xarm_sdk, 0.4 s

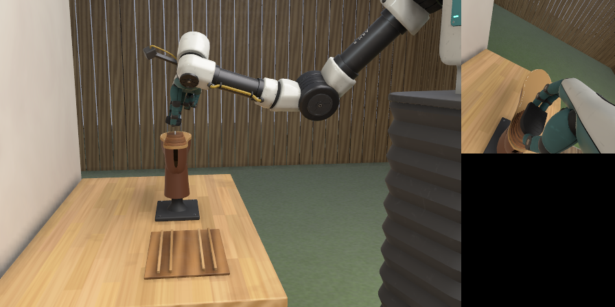R 477 -569 271, 18 -17 -97, -25 -96 12, 45, tips 15 16 124, 24 76 125, 6 76 125, -10 43 55, -22 42 51. Base. Camera 731 650 420, -31 -93 -20, -95 32 0
arm.set_servo_cartesian([476.8, -569.2, 271.5, 172.7, -12.3, -13.3])
arm.set_gripper_position(399)
arm.move_thumb(15.4, 16.2, 124.4)
arm.move_index(23.6, 76.3, 125.2)
arm.move_middle(6.3, 76.2, 125.0)
arm.move_ring(-9.9, 43.4, 55.5)
arm.move_little(-21.8, 42.0, 51.2)
base.move(0.0, 0.0, 0.0)

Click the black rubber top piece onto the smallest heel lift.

arm.set_servo_cartesian([472.3, -581.4, 253.0, 179.1, -0.3, -12.3])
arm.set_gripper_position(266)
arm.move_thumb(16.1, 35.8, 121.3)
arm.move_index(22.8, 66.4, 123.5)
arm.move_middle(5.6, 66.5, 122.2)
arm.move_ring(-10.1, 43.7, 55.3)
arm.move_little(-21.4, 41.7, 51.4)
base.move(-0.1, 0.0, 0.0)
